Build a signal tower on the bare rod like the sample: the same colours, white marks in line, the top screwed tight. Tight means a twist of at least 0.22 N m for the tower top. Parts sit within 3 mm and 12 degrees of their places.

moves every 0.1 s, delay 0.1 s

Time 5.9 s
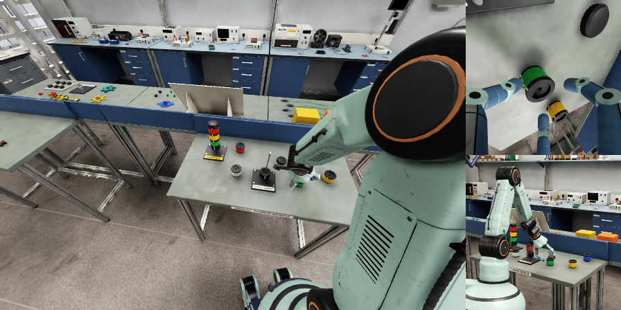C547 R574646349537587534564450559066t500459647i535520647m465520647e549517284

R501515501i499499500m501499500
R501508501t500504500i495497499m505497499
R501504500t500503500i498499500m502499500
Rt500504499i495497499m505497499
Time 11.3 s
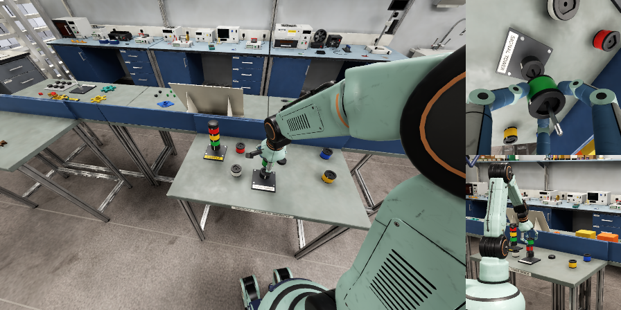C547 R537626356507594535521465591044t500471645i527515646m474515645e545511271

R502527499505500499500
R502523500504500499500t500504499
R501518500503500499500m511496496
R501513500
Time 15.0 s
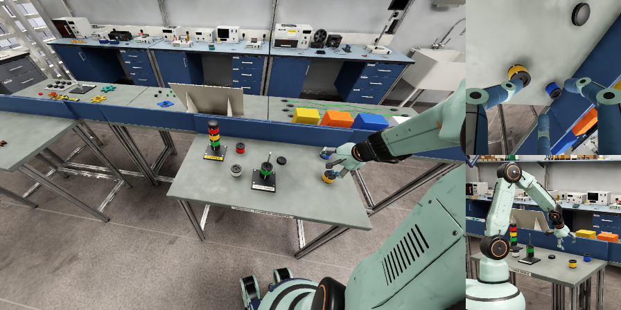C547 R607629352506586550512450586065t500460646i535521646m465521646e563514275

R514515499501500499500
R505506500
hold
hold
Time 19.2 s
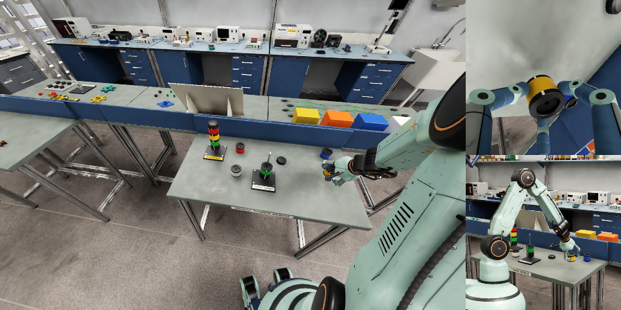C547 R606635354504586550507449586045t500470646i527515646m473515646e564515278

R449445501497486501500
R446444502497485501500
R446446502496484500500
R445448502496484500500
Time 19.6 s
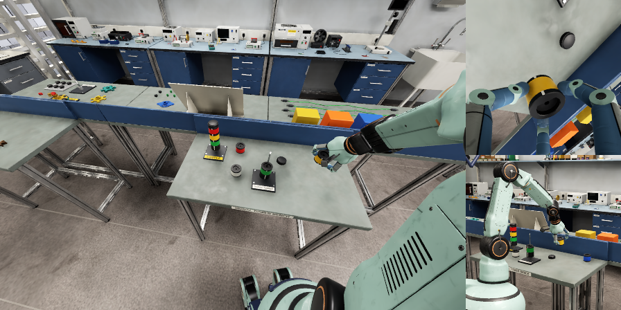C547 R584611355495588547489453587045t500470646i527515646m473515646e552508261

R444456503497484500500
R444469503497484500500
R444483503497484500500
R445493503497484500500
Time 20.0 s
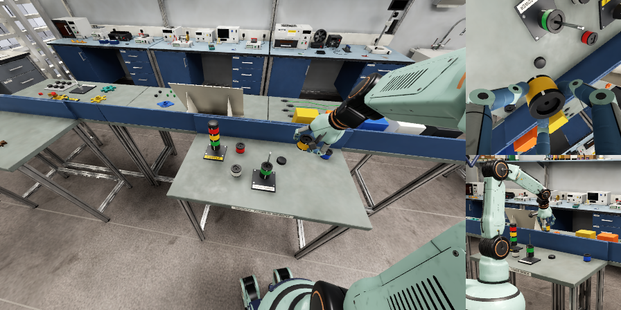C547 R558595356485591539466458584045t500470646i527515646m473515646e548507253

R448499503498485500500
R454501503498487500500
R468501502499491500500
R483500501499495501500
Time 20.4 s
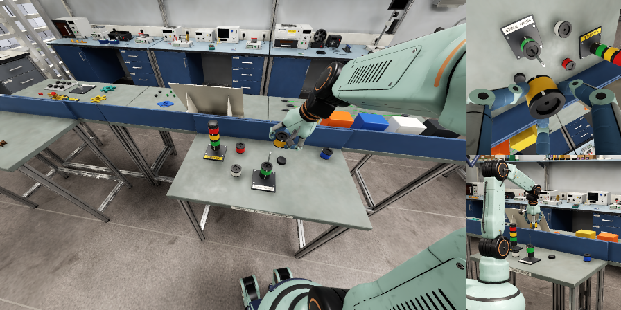C547 R539594357480592533451461578045t500470646i527515646m473515646e548507255

R493499500500497501500
hold
hold
hold
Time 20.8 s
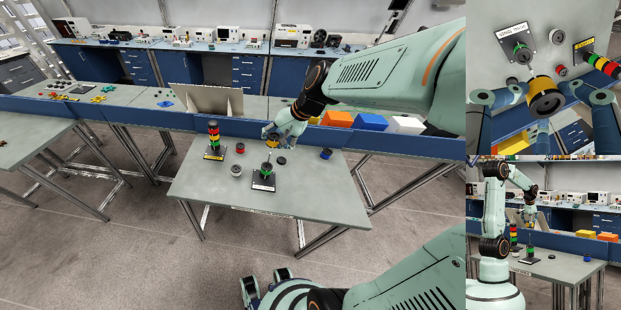C547 R537594357479592533449461577045t500470646i527515646m473515646e548507255

R500502500499501500500i487496496m513495496
R500504499
R500507499499501500500
R500510499499502500500
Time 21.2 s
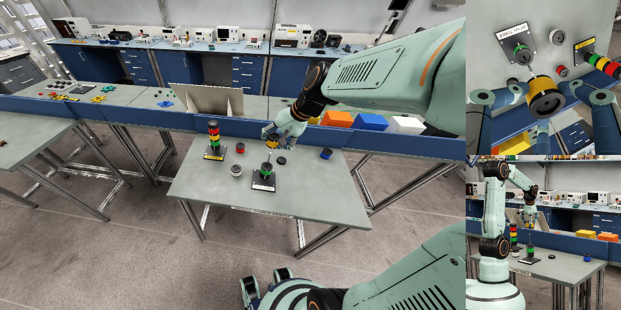C547 R537595356479592532450462578045t500470646i527515646m473515646e548507256

R500512500
R500513500
R499513500
R500512500
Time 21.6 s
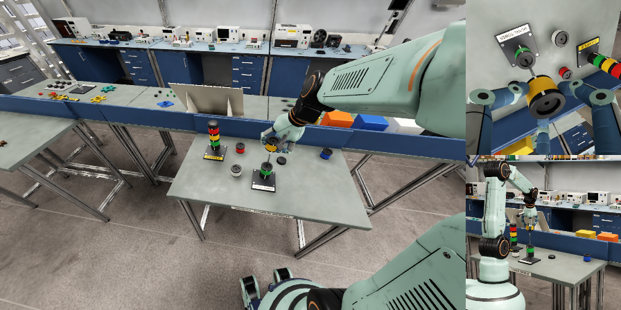C547 R537601356480593532451462579045t500470646i527515646m473515646e548508258

R500514500
R500516500
R500522500
R500526500
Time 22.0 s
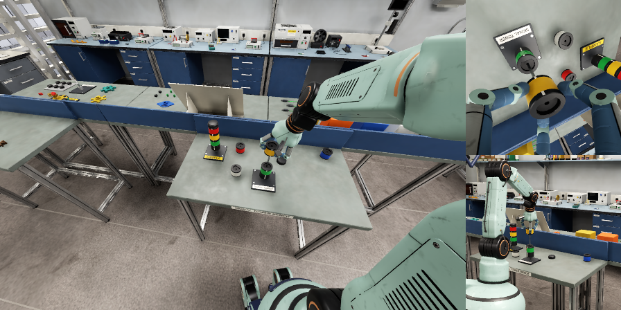C547 R537607356480593532451462579045t500470646i527515646m473515646e548509262

R500529500
R500529500
R500528500
R500524500
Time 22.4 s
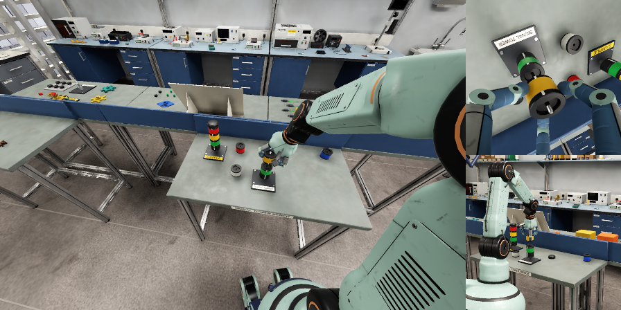C547 R537621356480593532451462579045t500470646i527515646m473515646e548510268

R500519500
R500513500
R500508500
hold
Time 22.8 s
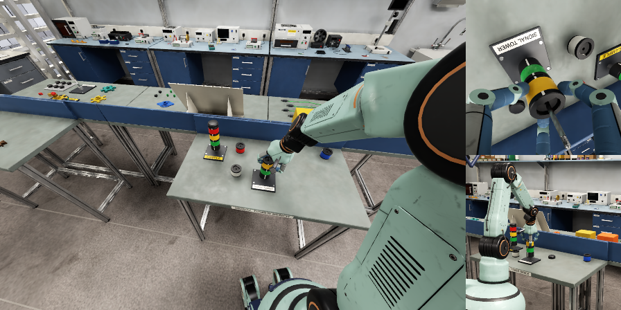C547 R537627356480593532451462579045t500470646i527515646m474515646e548512272

R500502500
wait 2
Rt500503499i493498498m506497498
Rt500499500i499500500m500499500
R499501501t500498500i502501500m498501500
R499500501t500496500i503502500m497502500
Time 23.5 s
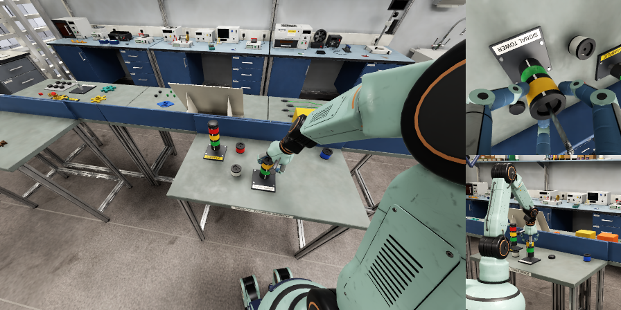C547 R537627356480593532451462579049t500468645i528516646m472516646e548512272

Rt500491500i507504500m493504500
R500498500t500490501
R500493500t500494501
R500485500i502501501m498501501
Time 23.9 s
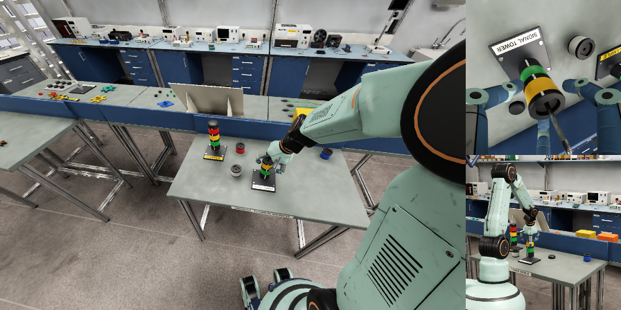C547 R537626356480593532451462579064t500459646i534520646m466520646e548512272

R500468500
R500453499
R500447501500501500500
R497451505500503501500
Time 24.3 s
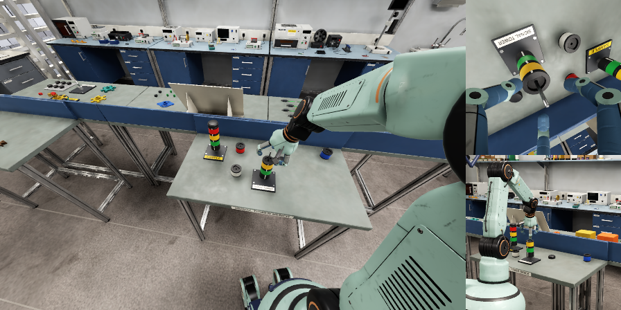C547 R537609357480592532452462579065t500459646i535520647m465520647e548509261

R490464516501509501500
R482480526502516501500
R477499534503521501500
R474513539505524501500
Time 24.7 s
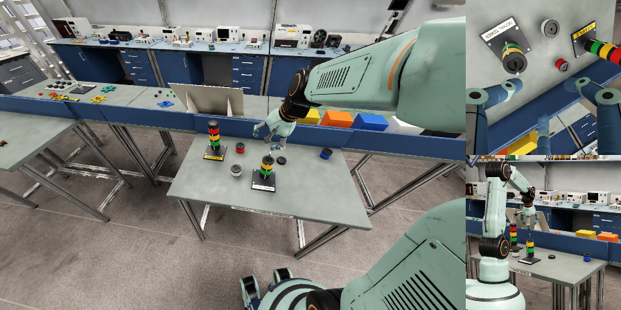C547 R529600369488591540474458587065t500459646i535520647m465520647e547509264

R472531541505526501500m499500500
R472545540505526501500
R471554541506526500500
R471556541506525499500
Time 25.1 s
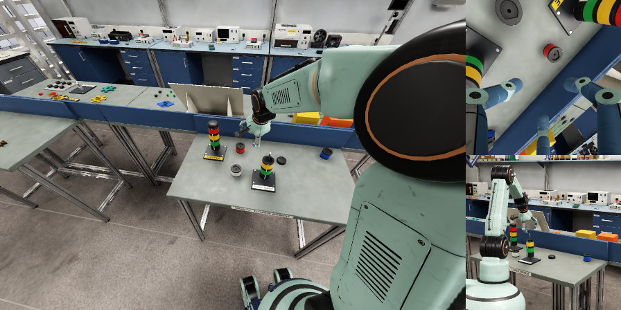C547 R519615385502588547504453588066t500459646i535520647m464520647e539518284

R473550538506523499500
R477540533505521499500
R484525522504515499500
R491511512502508500500
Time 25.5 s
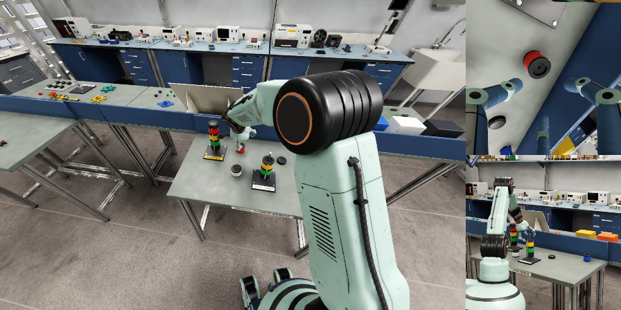C547 R509632399519585549529447580066t500459646i535520647m464520647e528532301

R497503505
R500501501501501500500
hold
hold
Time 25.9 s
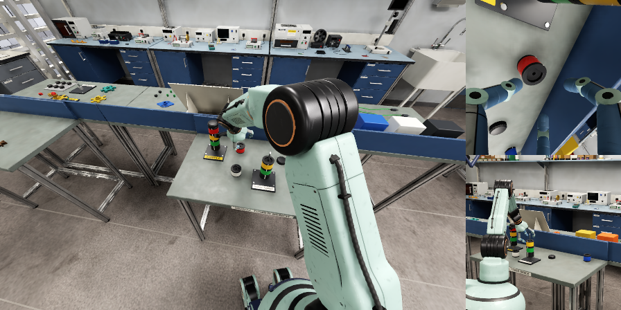C547 R509633400519585550531447579066t500459646i535520647m464520647e527534302

hold
hold
hold
R501500500
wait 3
R499504500
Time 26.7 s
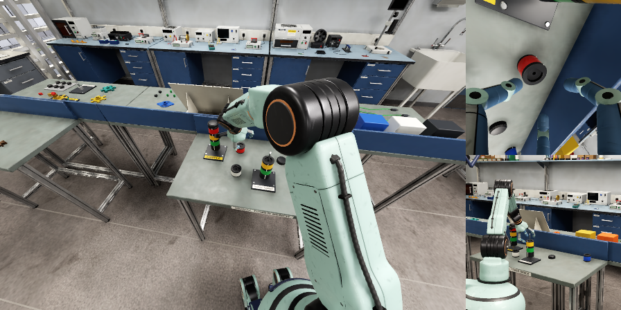C547 R509633400519585550531447579066t500459646i535520647m464520647e527534302

R499509501
R499517503500499500500
R499525504
R500528504
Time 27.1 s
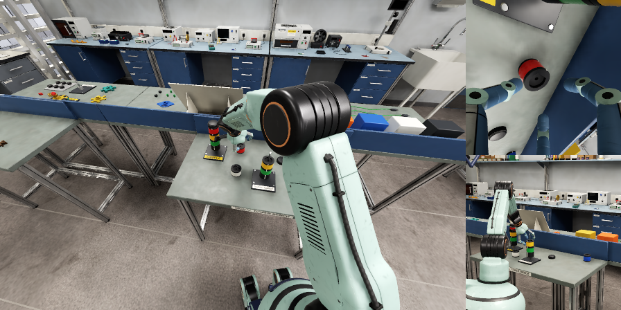C547 R509641401519585550530447579066t500459646i535520647m464520647e526537305

R501527504
R501521503
R501515502i499500500m501500500
R501509501t500504500i495497499m506497499
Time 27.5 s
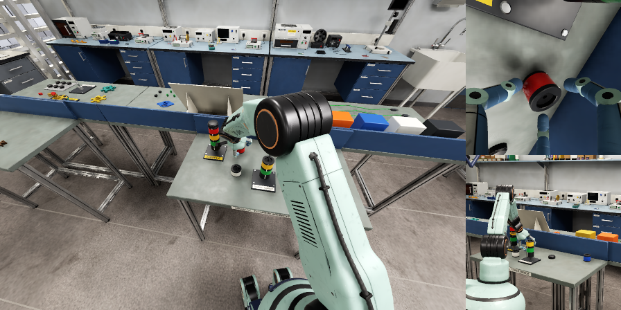C547 R509649402519585550530447579066t500459646i535520647m464520647e524543309

R500504501t500503500i498499500m503499500
Rt500504499i495497499m506497499
R500500500t500501500i501500500m499500500
Rt500505500i496497500m504497500
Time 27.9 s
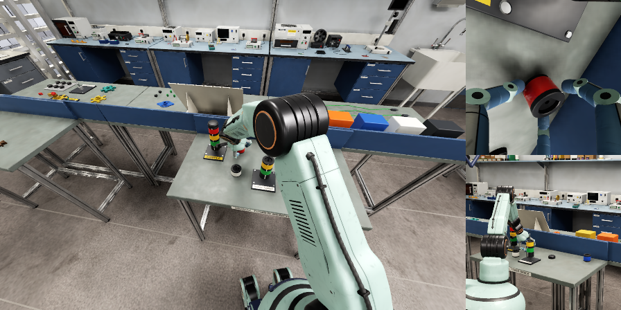C547 R509650403519585550530447579057t500463646i531518646m469518646e524543310

Rt500508501i494496501m506497501
Rt500503499i495497499m505497499
Rt500505498i491495497m510495497
Rt500508496i486492494m514492494
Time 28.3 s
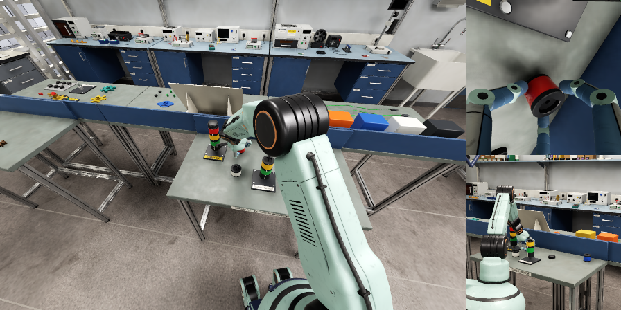C547 R509650403519585550530447579049t500468646i529516646m472516646e524543310

hold
Rt500507498i487494496
hold
Rm512495496
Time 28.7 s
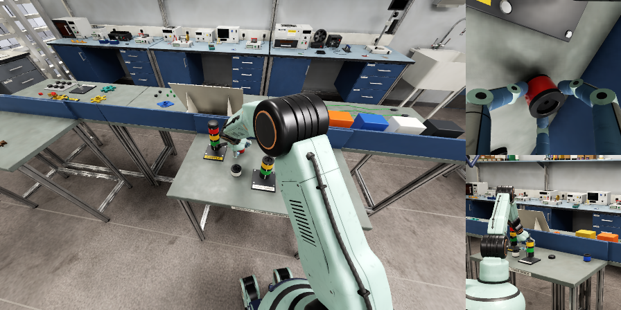C547 R509650403519585550530447579047t500468645i528515646m472515646e524543310

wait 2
R500494500
R500484500500499500500
R502468500500495500500t500507498i487495496m513496496
R504454498499489500500
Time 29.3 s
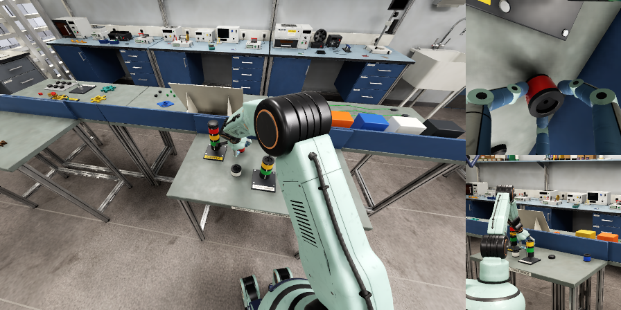C547 R509645402518585550529447580047t500469645i528515646m472514646e526539307

R506449495498481500500
R508449493497473501500
R510451490498470501500
R510454488498470500500
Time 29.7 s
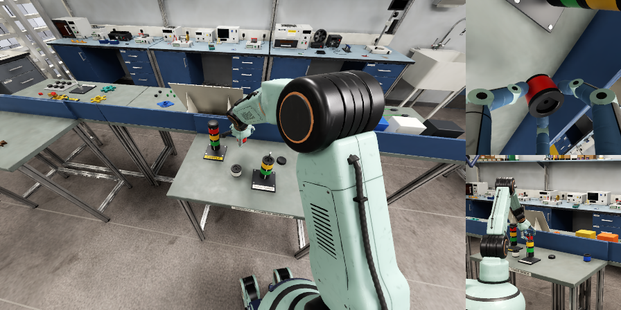C547 R512621399499586551498449586047t500469645i528515646m472515646e536526295

R510455485497469499500i487496496
R511452481497466500500
R514452477498465500500
R516460472498463499500
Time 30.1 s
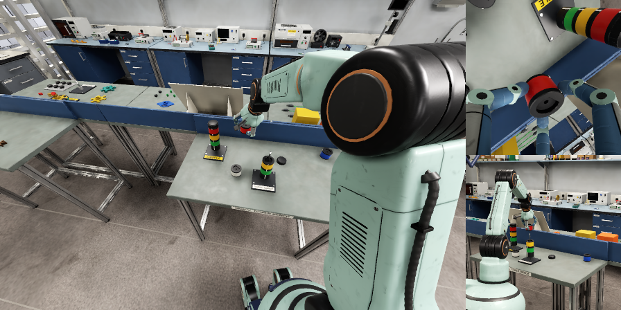C547 R516604392480587544463452579047t500469645i528515646m472515646e544517284

R517472469498462499500
R520486467498462499500
R523496464498462498500m513496496
R526500462498462497500
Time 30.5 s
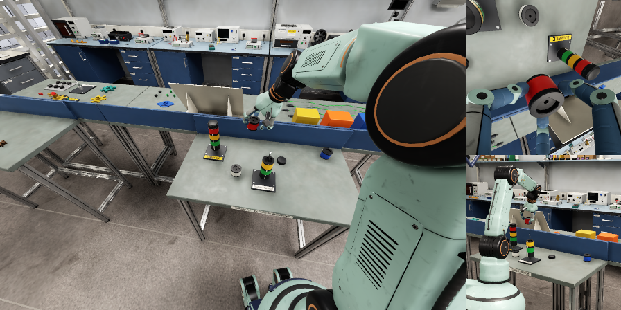C547 R525593376461589523422454543047t500469645i528515646m472515646e549514279

R527501462498463497500
R526501464498466497500
R523501469498472497500
R517502478499481498500
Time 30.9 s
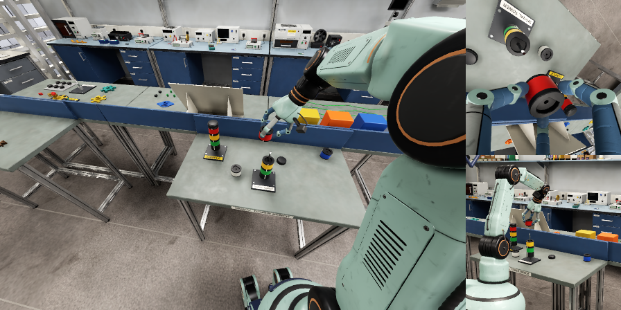C547 R535593360458591502409458502047t500469645i528515646m472515646e551514277

R509502488499490499500m513497496
R504501496499495499500
hold
hold
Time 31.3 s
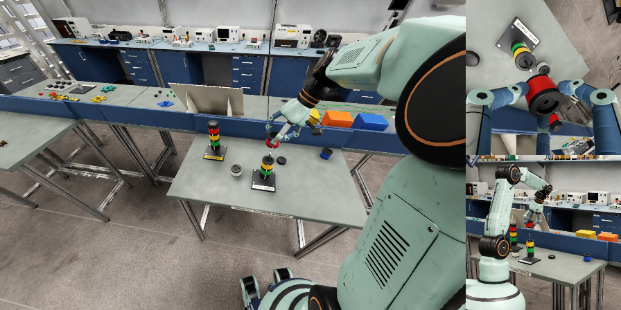C547 R538594357459591497409459493047t500469645i528515646m473515646e552514277

Rm513496496
Ri486496496
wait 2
R500502499500501500500
R500504499500502500500
